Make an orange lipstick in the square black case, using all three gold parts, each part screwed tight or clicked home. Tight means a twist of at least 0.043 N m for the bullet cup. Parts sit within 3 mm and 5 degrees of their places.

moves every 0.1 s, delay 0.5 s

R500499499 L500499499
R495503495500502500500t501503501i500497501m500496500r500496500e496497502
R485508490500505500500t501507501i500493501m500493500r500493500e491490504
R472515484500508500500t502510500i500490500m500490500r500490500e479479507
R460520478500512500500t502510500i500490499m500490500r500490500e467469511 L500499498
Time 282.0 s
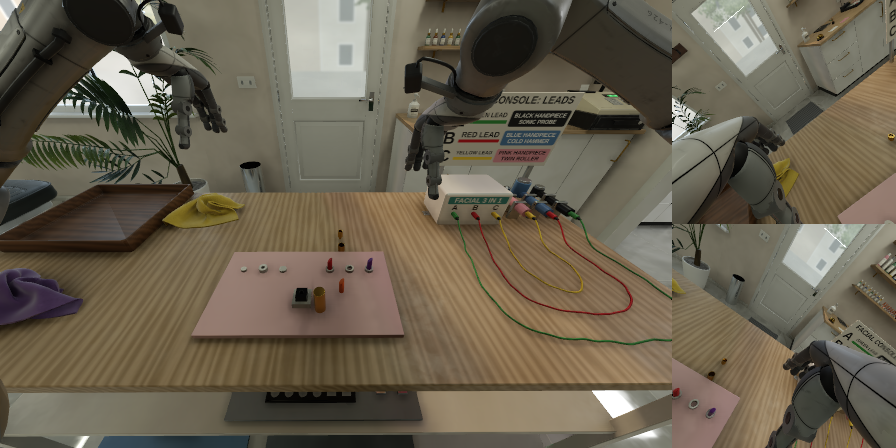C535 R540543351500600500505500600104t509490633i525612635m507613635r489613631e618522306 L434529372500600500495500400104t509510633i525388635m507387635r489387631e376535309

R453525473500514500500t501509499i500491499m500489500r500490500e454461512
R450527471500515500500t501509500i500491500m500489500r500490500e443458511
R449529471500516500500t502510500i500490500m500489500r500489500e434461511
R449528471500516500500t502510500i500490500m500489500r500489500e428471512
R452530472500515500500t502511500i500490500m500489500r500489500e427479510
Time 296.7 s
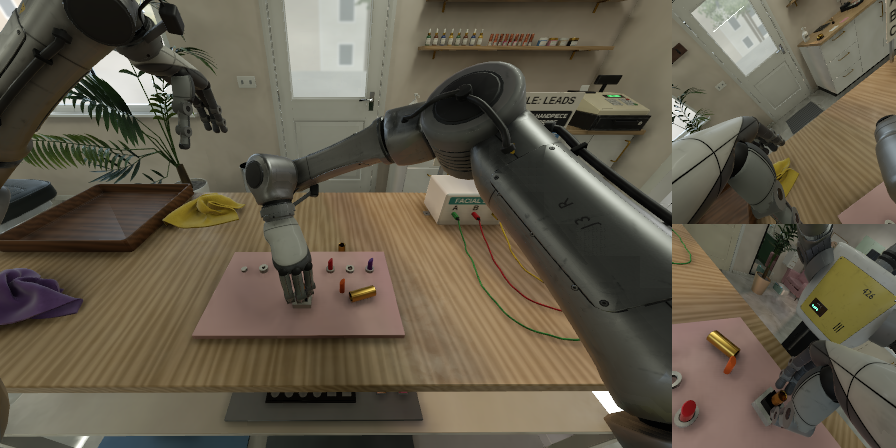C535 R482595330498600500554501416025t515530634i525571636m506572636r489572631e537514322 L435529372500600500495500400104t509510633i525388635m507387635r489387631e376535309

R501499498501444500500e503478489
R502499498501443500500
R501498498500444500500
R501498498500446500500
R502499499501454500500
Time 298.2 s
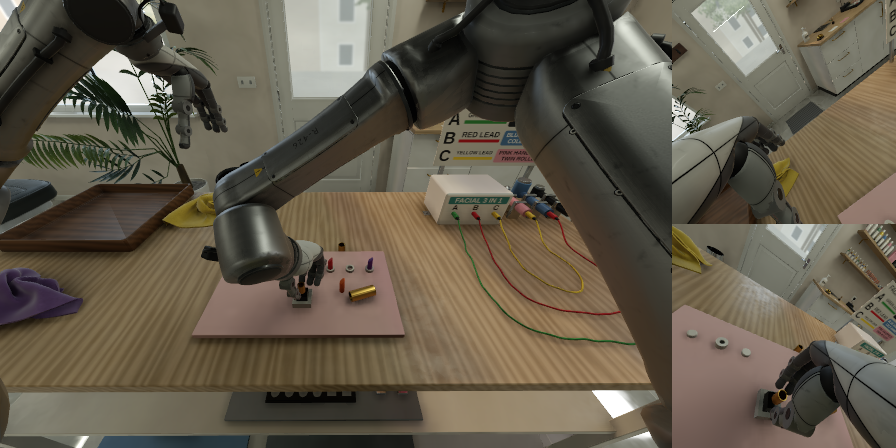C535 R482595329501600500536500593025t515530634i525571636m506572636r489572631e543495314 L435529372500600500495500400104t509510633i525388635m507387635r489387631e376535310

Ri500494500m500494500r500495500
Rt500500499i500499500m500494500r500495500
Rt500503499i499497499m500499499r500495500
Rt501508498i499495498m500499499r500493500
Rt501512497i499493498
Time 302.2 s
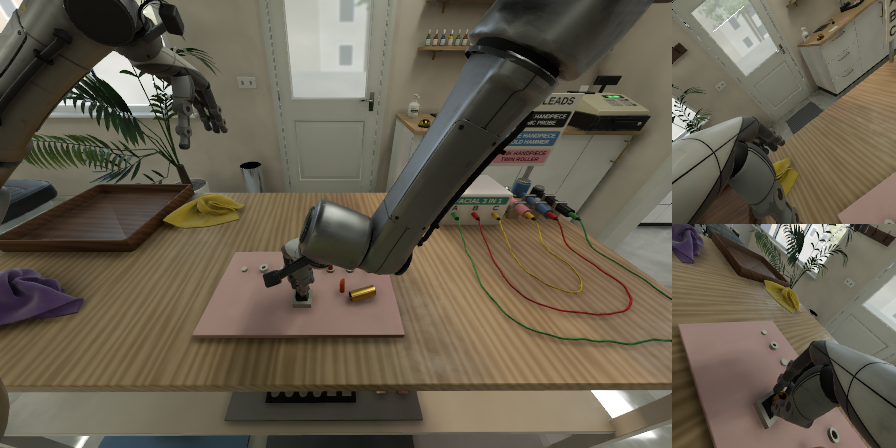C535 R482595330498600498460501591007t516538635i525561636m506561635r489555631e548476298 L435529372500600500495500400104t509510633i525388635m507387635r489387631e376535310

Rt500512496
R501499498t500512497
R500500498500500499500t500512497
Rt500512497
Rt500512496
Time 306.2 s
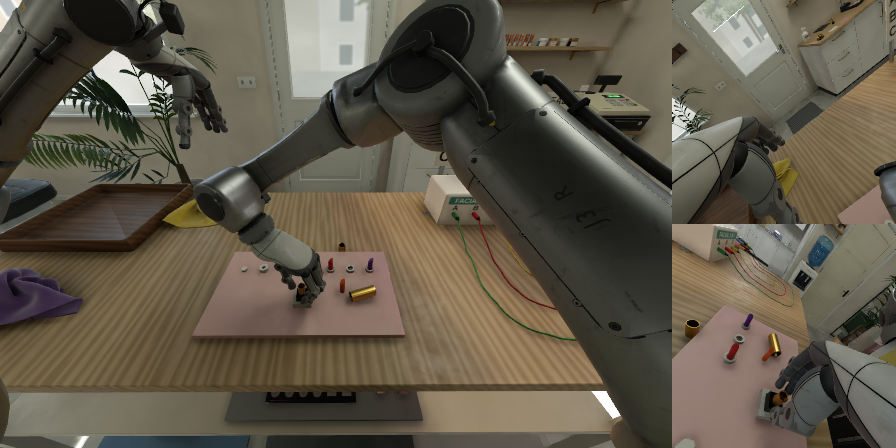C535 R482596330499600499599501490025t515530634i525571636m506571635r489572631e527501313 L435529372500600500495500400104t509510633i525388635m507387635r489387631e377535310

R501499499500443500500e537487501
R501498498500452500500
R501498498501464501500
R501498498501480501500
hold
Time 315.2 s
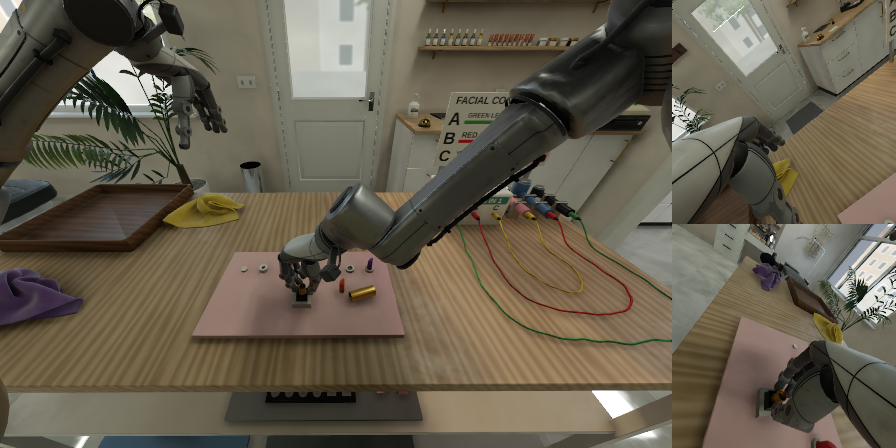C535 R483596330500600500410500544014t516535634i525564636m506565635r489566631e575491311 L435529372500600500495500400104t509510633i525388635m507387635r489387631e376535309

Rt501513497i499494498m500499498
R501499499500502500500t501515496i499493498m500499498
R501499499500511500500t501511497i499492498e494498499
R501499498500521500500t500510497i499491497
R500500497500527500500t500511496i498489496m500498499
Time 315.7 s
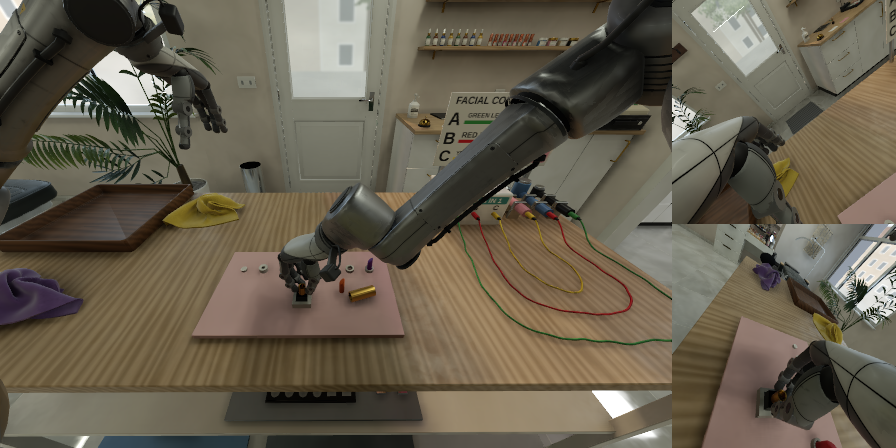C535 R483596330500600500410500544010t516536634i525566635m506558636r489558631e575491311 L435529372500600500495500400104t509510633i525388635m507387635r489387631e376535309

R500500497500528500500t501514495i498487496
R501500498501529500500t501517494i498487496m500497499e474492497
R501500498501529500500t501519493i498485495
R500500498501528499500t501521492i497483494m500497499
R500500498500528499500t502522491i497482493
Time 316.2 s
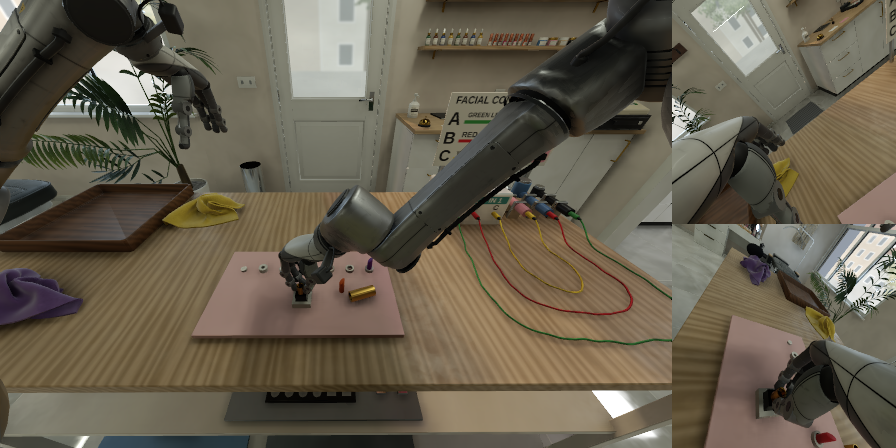C535 R483596330500600500421500561005t517541634i526566635m506558634r489558631e572490311 L435529372500600500495500400104t509510633i525388635m507387635r489387631e376535309

R500500498500529499500t502523490i496481492m500498499r500499500e462489490
R500500498500529499500t502523490
R499500498501529499500t501522491m500499500
R500500498501529500500t501523490i497480492e463493488
R500500498500529500500t501523490
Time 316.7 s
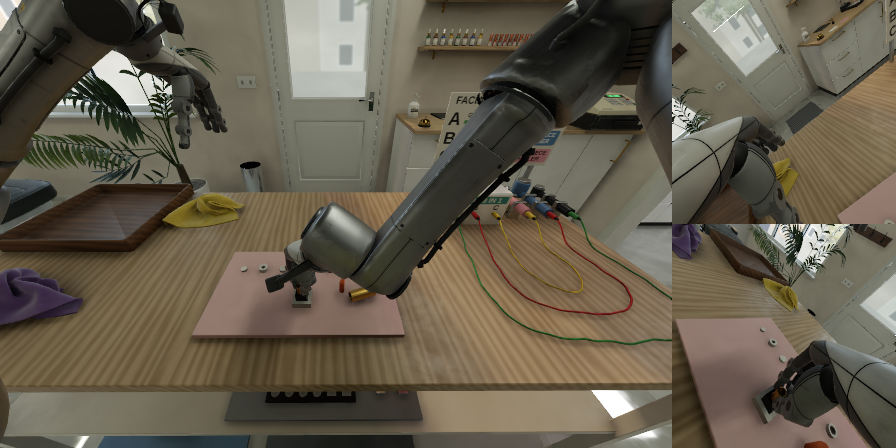C535 R483596330500600500460500592002t517542633i526566636m506555633r489558631e558485308 L435529372500600500495500400104t509510633i525388635m507387635r489387631e376535310

R500500499500528499500t501523490
R499500499500528499500t501523491
R499500500500529499500t501522491
R499500500500529500500t501523491
R499500499500525500500t501523490e486513507
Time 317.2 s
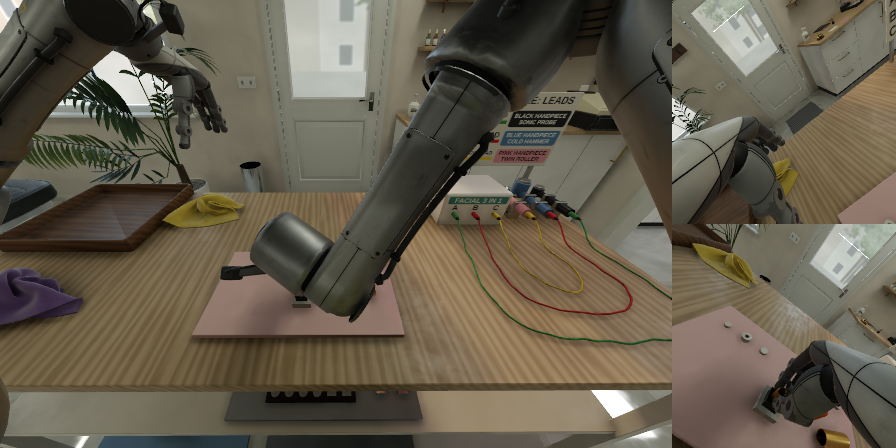C535 R483597329499600500509500600002t517542633i525566636m506554633r489557631e541481302 L435529372500600500495500400104t509510633i525388635m507387635r489387631e376535310

R500500499500516499500t501523490
R501500499500507499500t501523490e498509507
Rt501523490
Rt501522490
Rt500517494i497485495m500499500
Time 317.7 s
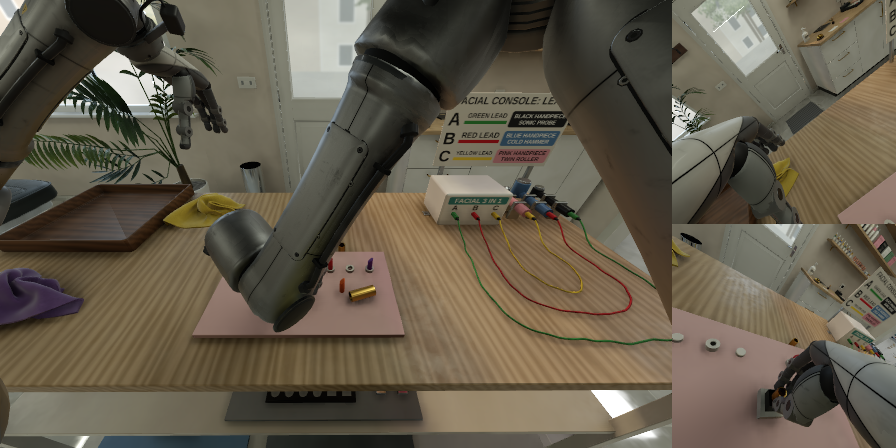C535 R482597329499600500555501583002t517542634i526566635m506554633r489557631e530483301 L435529372500600500495500400104t509510633i525388635m507387635r489387631e376535310

Rt500506498i499495499
Rt500499500i500501500m500501500
R501500500r500501500
Ri500501500m500502500r500502500
Rt500500499
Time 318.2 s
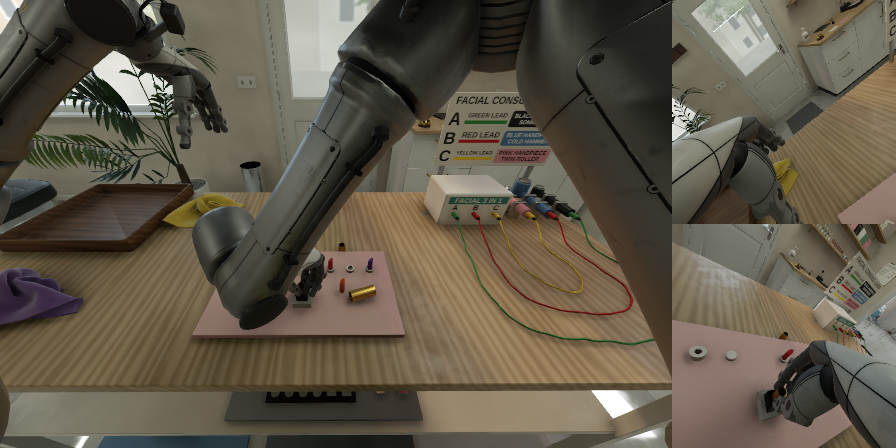C535 R482597329500600500563500578002t517542633i526566635m506555633r489557631e530485302 L435529372500600500495500400104t509510633i525388635m507387635r489387631e376535310

Rt500498500i500503500m500504501r500504500
Rt499493500i499506499m500511501r500508500
Rt498489500i499508499m500517501r500509499
Rt499492500i499505500m500519501r500510500
Ri500501500m500508501r500507500
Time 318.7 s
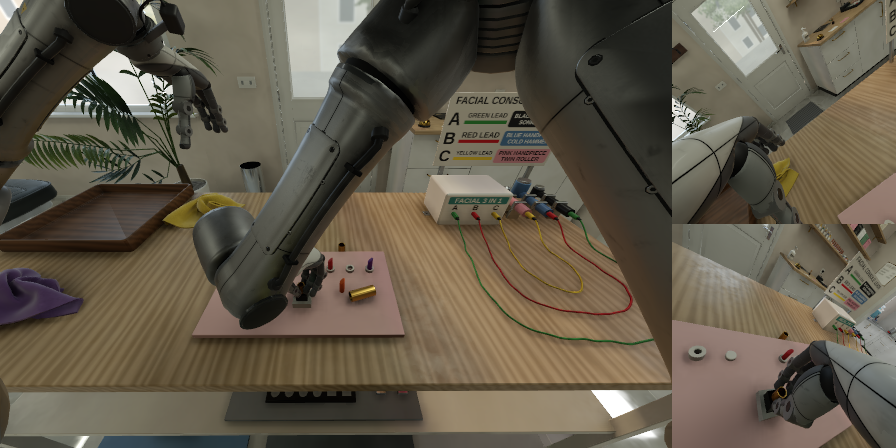C535 R482597329500600500563500578006t517540634i526568636m506555633r489558631e530485302 L435529372500600500495500400104t509510633i525388635m507387635r489387631e376535310

Ri500498500m500500501
Ri500497500
hold
hold
R501498502
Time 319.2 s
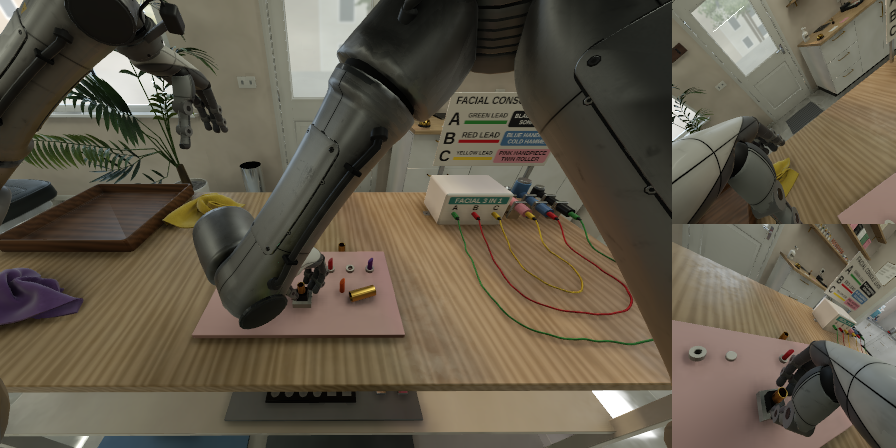C535 R482597329500600500563500578029t515530634i525576635m506575634r489570631e530485302 L435529372500600500495500400104t509510633i525388635m507387635r489387631e376535310

R501497504
R501497503
hold
hold
Ri500499500m500499500r500499500
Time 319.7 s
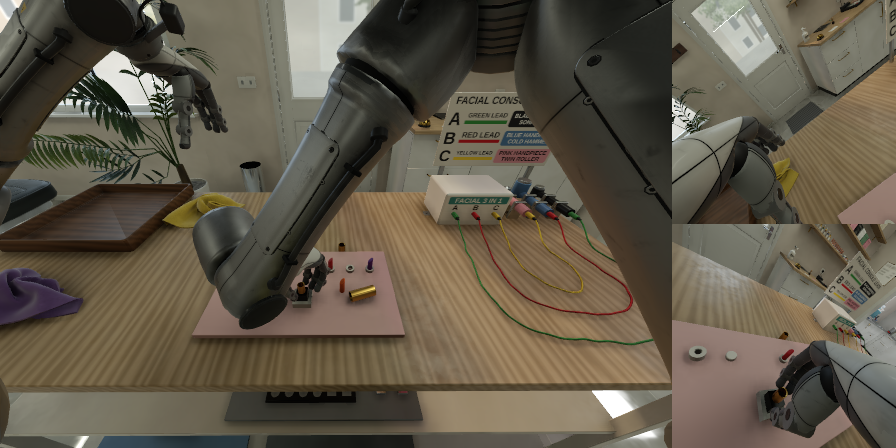C535 R482597329500600500563500578027t515529634i525573635m506572635r489572631e530485302 L435529372500600500495500400104t509510633i525388635m507387635r489387631e376535310

Rt500503500i500495500m500495500r500496500
hold
Rt500503501i500495500m500495500r500496500
Rt500503501i500495500m500495500r500496500
Rt501503500i500495500m500495500r500496500
Rt501505500i500495500m500495500r500496500
Rt501505500i500495500m500495500r500496500
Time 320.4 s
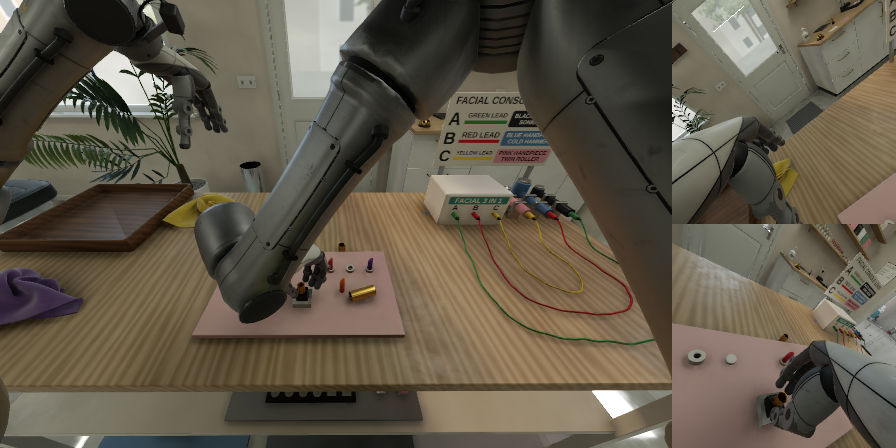C535 R482596330500600500563500578025t515530634i525571635m506571635r489571631e530485302 L435529372500600500495500400104t509510633i525388635m507387635r489387631e376535310

Rt500500499i500495500m500495500r500495500
Rt500502500i500499500m501500500r500495500
Rt501507498i499498499m500500499r500494500
Rt501511497i499497498m500500499
Rt501510497m500498499
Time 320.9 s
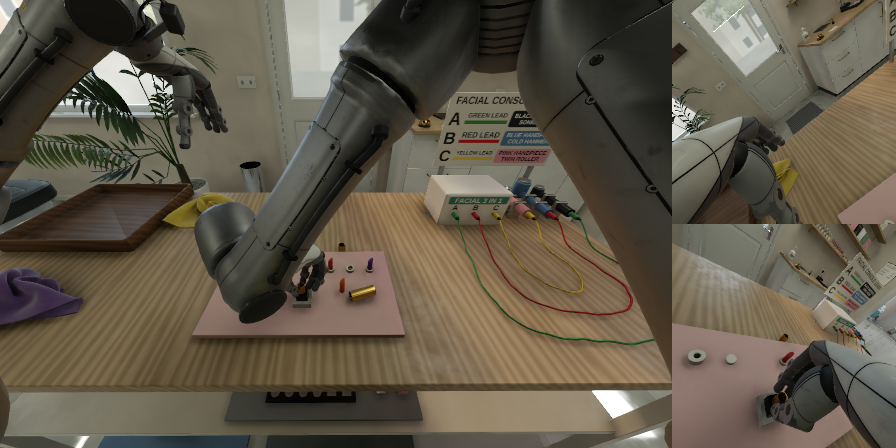C535 R482596330500600500563500578011t516535635i525562636m506562635r489564631e530485302 L435529372500600500495500400104t509510633i525388635m507387635r489387631e376535310

Rt501509498i499495498m500497499r500498500
R501499498t501508498
Rt501508498
Rt501508498
hold
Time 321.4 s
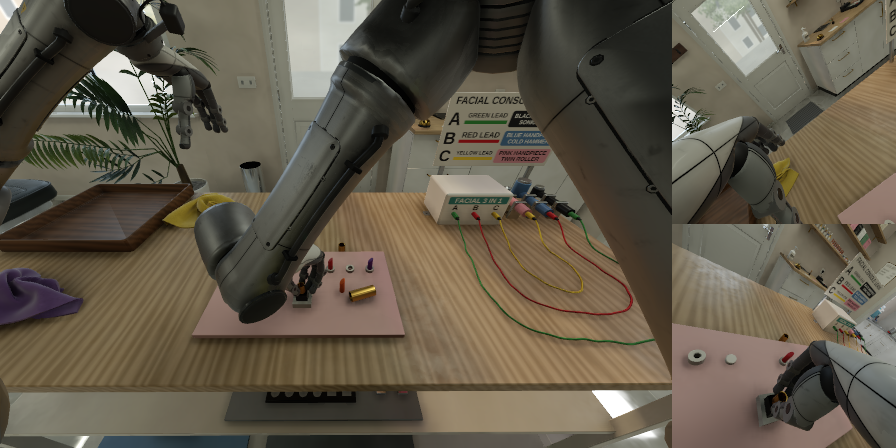C535 R482596330500600500563500578009t516536634i525561636m506561635r489557631e530485302 L435529372500600500495500400104t509510633i525388635m507387635r489387631e376535310

hold
Rt500504499i500498499m500498499
Rt500499500i500499500m500499500
Ri500501500m500501500r500501500
hold
Rt500500499i500501500m500502500r500502500
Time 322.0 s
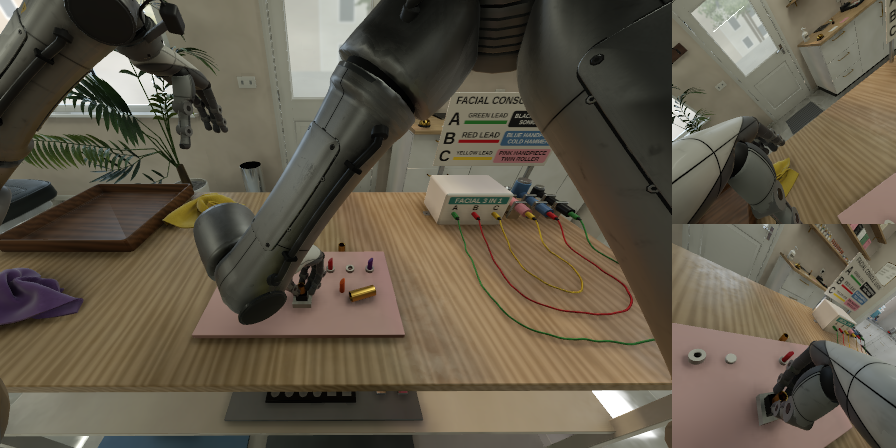C535 R482596330500600500563500578008t516537634i525561635m506561635r489555631e530485302 L435529372500600500495500400104t509510633i525388635m507387635r489387631e376535310

Rt500499500i500502500m500502500r500502500
Rt499495500i500506500m500506500r500506500
Rt499493500i500509500m500509500r500508499
Rr500514500
Rt500498500r500510500
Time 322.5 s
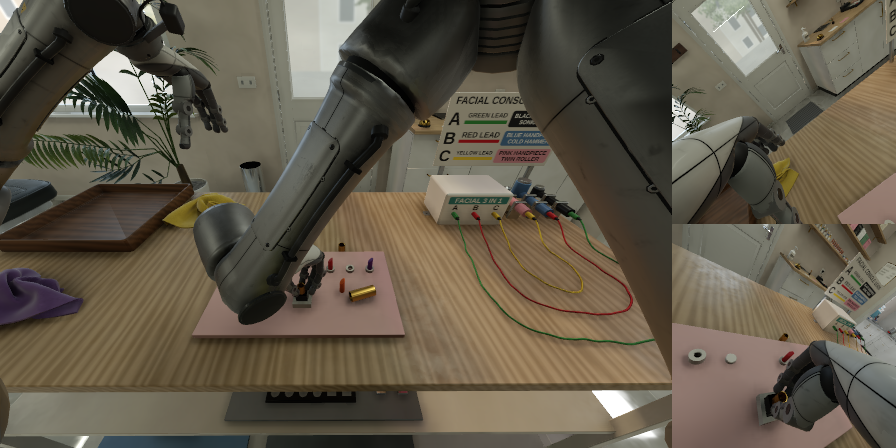C535 R482596330500600500563500578011t516535634i525563636m506562636r489556631e530485302 L435529372500600500495500400104t509510633i525388635m507387635r489387631e376535310

Rr500508501
hold
hold
hold
R501489499t500503500i499498500m500499500r500498500
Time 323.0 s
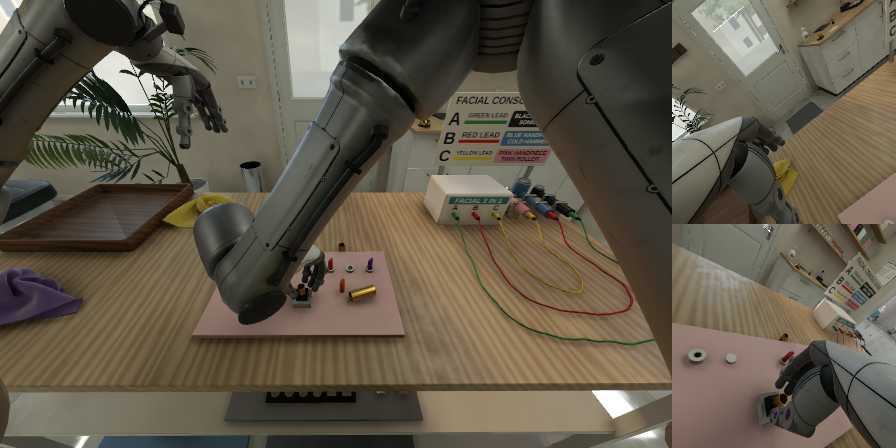C535 R482596330500600500563500578027t515528634i525571636m506571636r489568631e530485302 L435529372500600500495500400104t509510633i525388635m507387635r489387631e376535310

R504478499500499500500t501508498i499496499m500498499
R517471503500491500500t500503500i500499500m500499500
R532473507500483500500t500499500m500499500
R545482511500477500500i500501500
R548493511500475501500e568496504
R538503508500480501500
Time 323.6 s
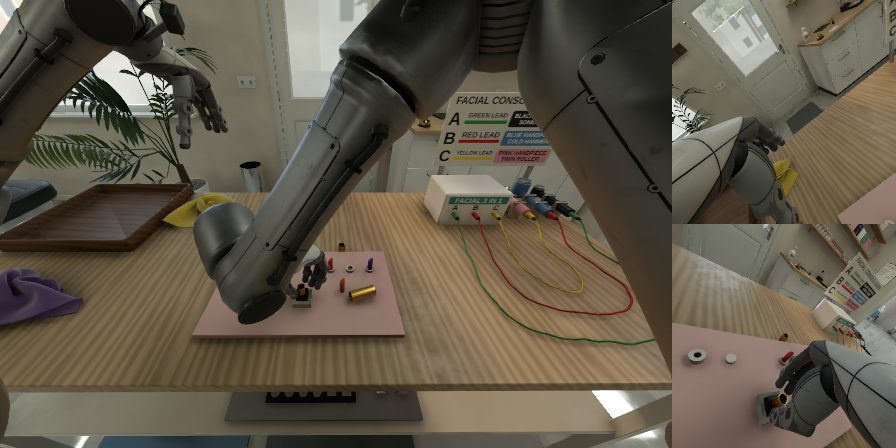C535 R482593330500600500563500578025t515530634i525571636m506571636r489572632e532482301 L435529372500600500495500400104t509510633i525388635m507387635r489387631e377535310

R525508504500487500500
R512507501500494500500
R504502500500498500500
hold
hold
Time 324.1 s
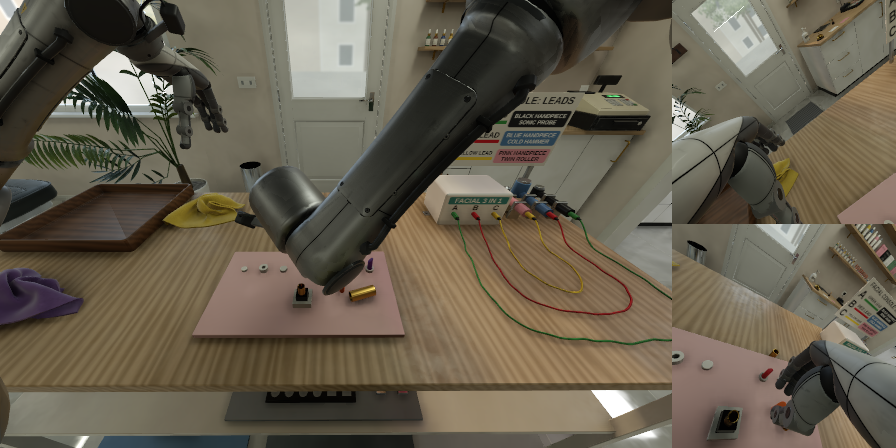C535 R500585335500600500534500594023t515531634i525570635m506570635r489571631e561477301 L435529372500600500495500400104t509510633i525388635m507387635r489387631e376535310

R501508499
R501517499
R502523499
R501523500
R501521499
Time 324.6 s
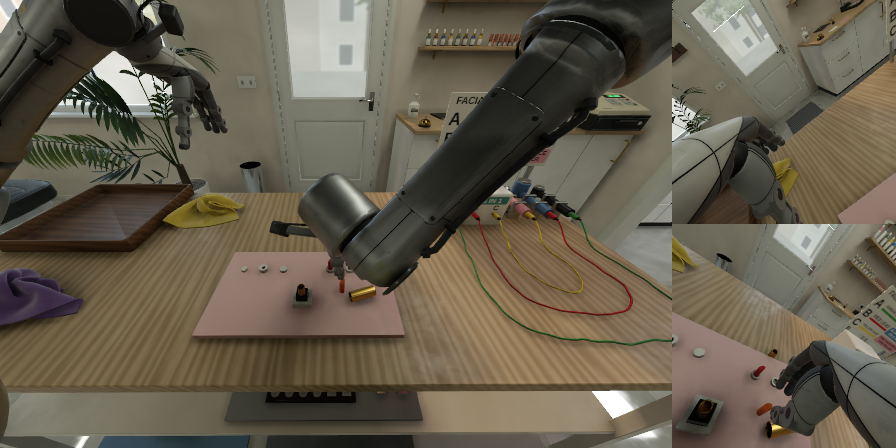C535 R504587336500600500526500597023t515531634i525570635m506570635r489571631e566479302 L434529372500600500495500400104t509510633i525388635m507387635r489387631e376535309

R501518498e493514511
R501511498
hold
hold
hold
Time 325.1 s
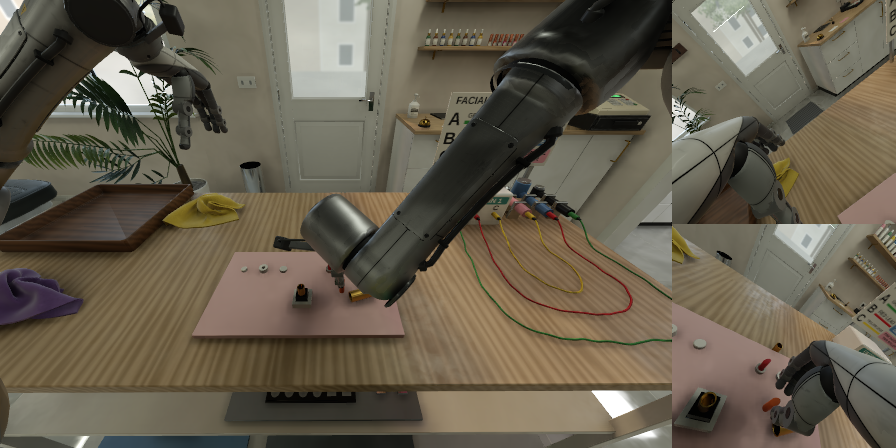C535 R504595336500600500526500597023t515531634i525570635m506570635r489571631e564485307 L435529372500600500495500400104t509510633i525388635m507387635r489387631e376535309

Rt500503500i500498500m500496500r500496500
Rt501504500i500496500m500495500r500495500
Rm500495500r500494500
Rt501503500i500496500m500495500r500494500
Rt500503500i500496500m500495500r500494500
Rt500503501i500496501m500495500r500494500
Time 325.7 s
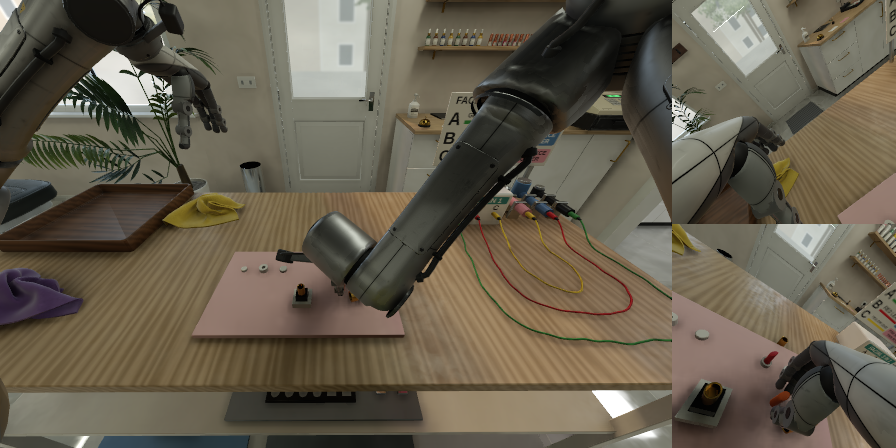C535 R504600336500600500526500597022t515531634i525570635m506569635r489570632e562488310 L435529372500600500495500400104t509510633i525388635m507387635r489387631e376535310

Rt500503500i500496500m500495499r500494500
Rt501504500i500495500m500495500r500495500
Rt501505500i500494500m500495500
Rt500501500i500496500m500501500
Rt501505498i499498499m500499499r500498500
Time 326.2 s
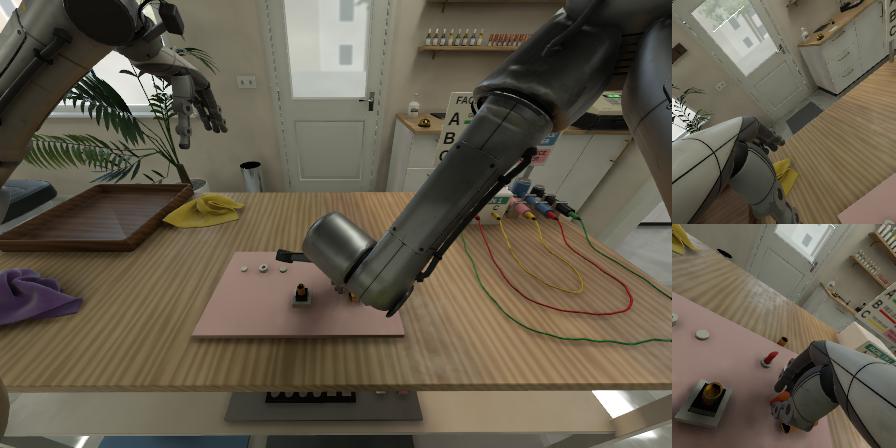C535 R504600336500600500526500597009t516537634i525563636m506561636r489560632e562488310 L435529372500600500495500400104t509510633i525388635m507387635r489387631e376535310

Rt501508497i499498498
R501497499t501506498i499499499
R501491499t500504499m500498499
R501482499i500497499
R501473499
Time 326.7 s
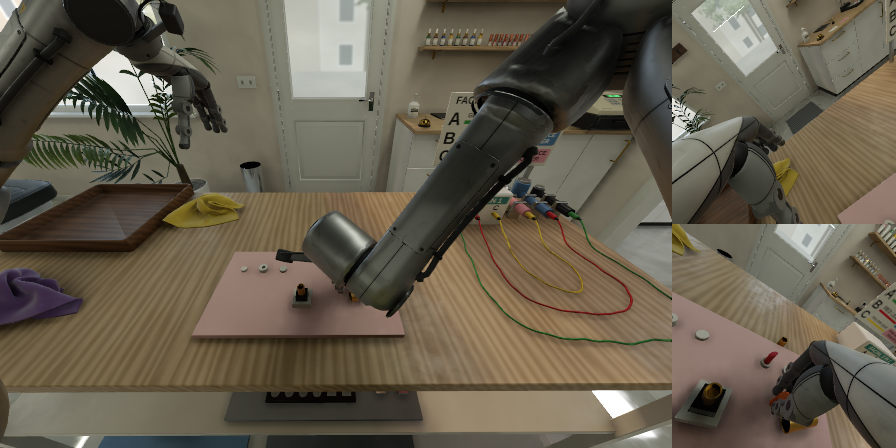C535 R504600336500600500526500597005t516537635i525559636m507558636r489555632e562488310 L435529372500600500495500400104t509510633i525388635m507387635r489387631e376535310

R496464498
R487456495e496472473
R472461491
R456476486
R452492485
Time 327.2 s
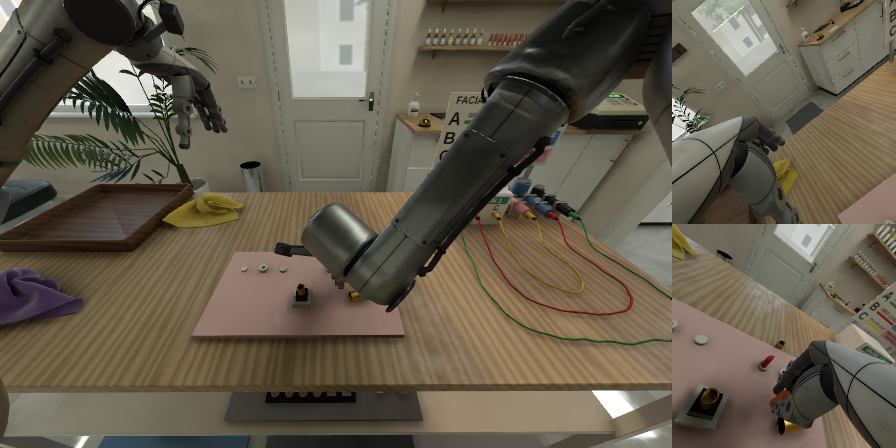C535 R504594336500600500526500597004t517539634i525560636m507558636r489554632e564484307 L435529372500600500495500400104t509510633i525388635m507387635r489387631e376535309

R461501488
R477503492t500505499
R492502496i499497499e488502500
hold
Rt500504499
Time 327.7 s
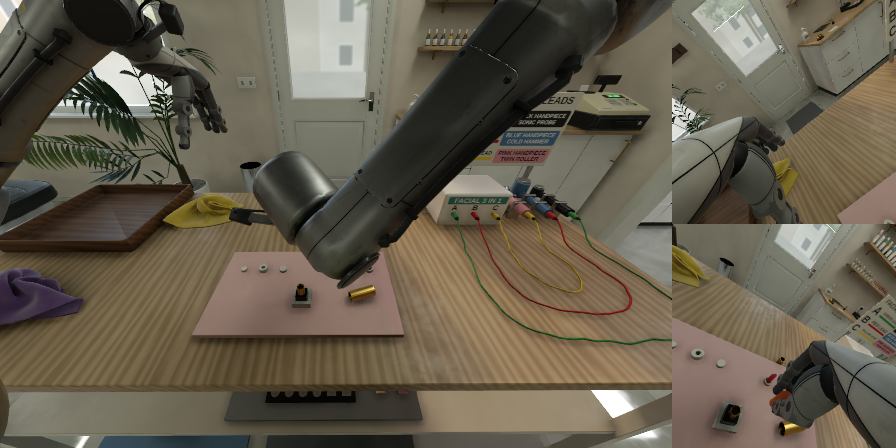C535 R491580332500600500526500597004t517539634i525560636m507558636r489554632e557475298 L434529372500600500495500400104t509510633i525388635m507387635r489387631e376535310

hold
R500505499501500500500
R500514498502500500500
R501519498
R502517499
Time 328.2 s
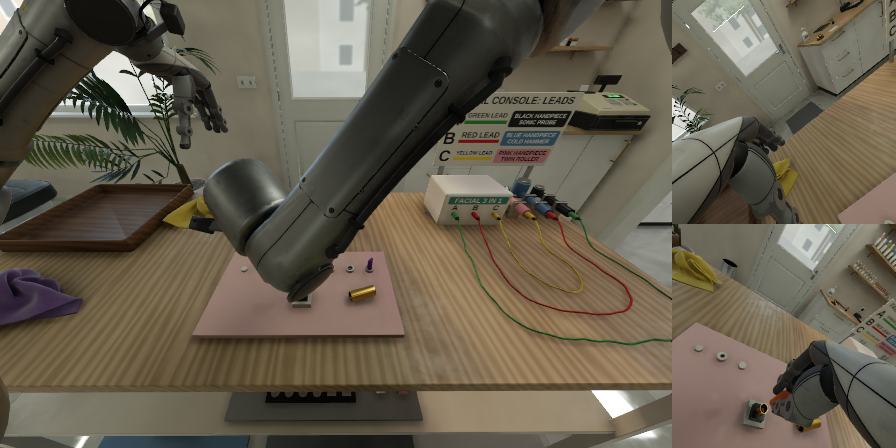C535 R482581329500600500526500597004t517539635i525560636m507558636r489554632e546475297 L435529372500600500495500400104t509510633i525388635m507387635r489387631e376535310

R502512499
R501509498
R501505498
hold
hold
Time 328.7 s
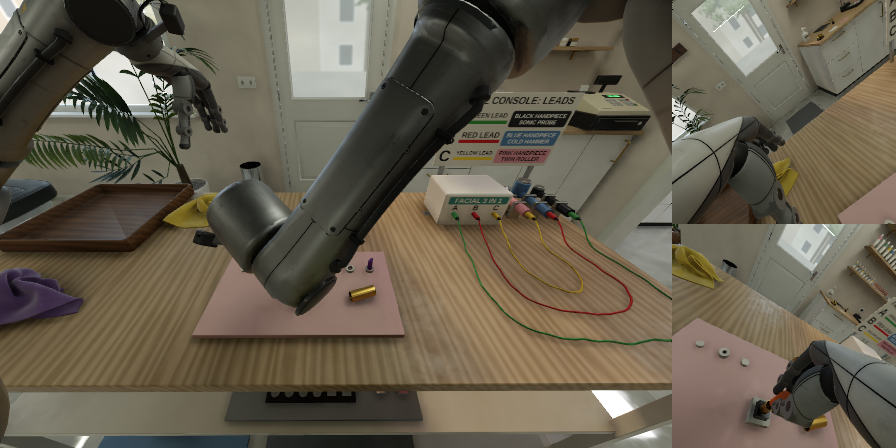C535 R482587329500600501526499597004t517539635i525560636m507558636r489554632e543478300 L435529372500600500495500400104t509510633i525388635m507387635r489387631e376535310

hold
R501501499t501506498
R501504499t501507498i499496499m500497499
R501504499t501507498
R501503499t500506498i499496498
Rt500507498i499495498
Rt501508497
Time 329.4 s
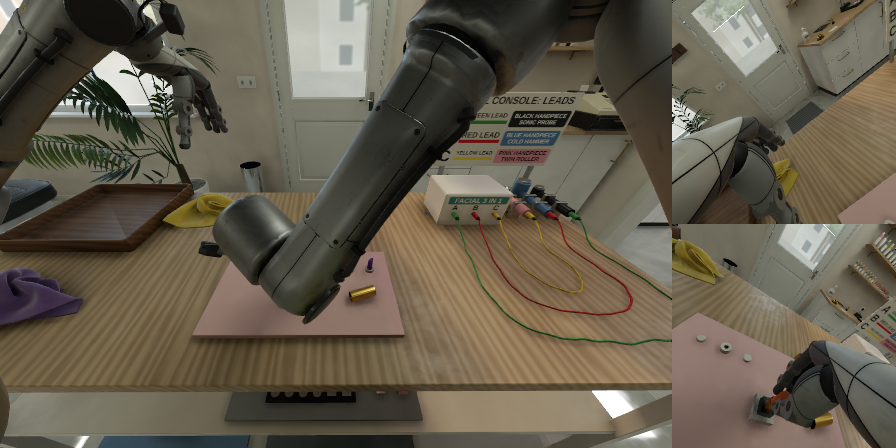C535 R482590329500600501526499597004t517539635i525560636m507558636r489554632e542480301 L435529372500600500495500400104t509510633i525388635m507387635r489387631e376535310

R501500498t501509497m499497498
R501498499t501509497i499494498
R501496499t500509498
R500495499t500507498i499495498
Rt500506498m500498499
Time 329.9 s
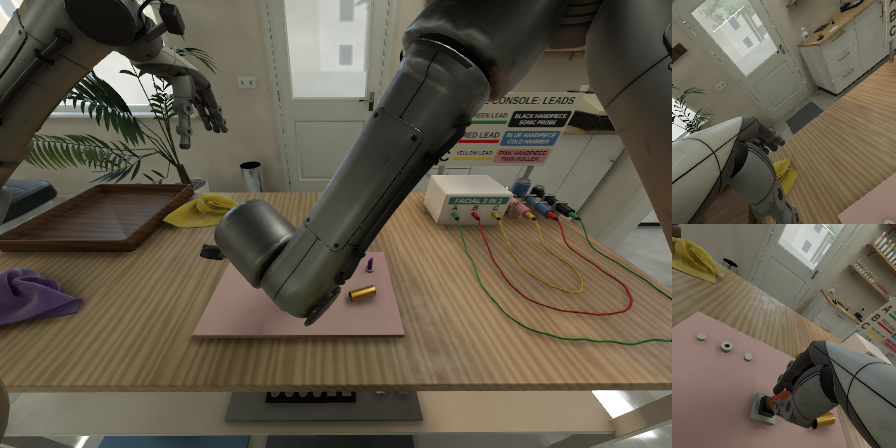C535 R482591329500600502526498597003t517539634i525560635m507558635r489554632e542481302 L435529372500600500495500400104t509510633i525388635m507387635r489387631e376535310

Rt500506498
R501499499t500506498
Rt500506499i500496499
Rt500506499
R501502499t500506498
R501504499t500506498
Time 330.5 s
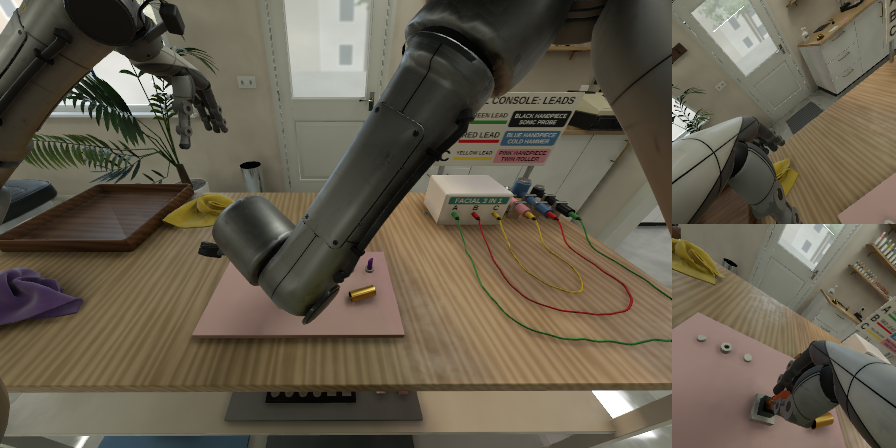C535 R482590329500600501526499597003t517539634i525560635m506557635r489554632e542480302 L435529372500600500495500400104t509510633i525388635m507387635r489387631e376535310

Rt500506498
Rt500506498
R501500498t500506498i499495498
Rt499506498
Rt500504499i499497499m500499500
